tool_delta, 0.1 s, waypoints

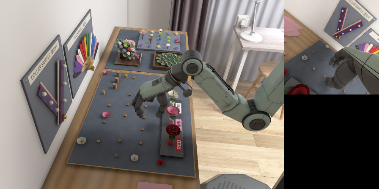R 54 671 714, -2 100 0, -100 -2 7, 46, tips 19 23 148, 31 89 150, 8 89 150, -13 49 79. Base. Camera 809, 2 63 78, 100 -4 0

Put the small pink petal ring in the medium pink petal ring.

R464566522499500496501t500499500i500500500m500501500r500500500 B500500500
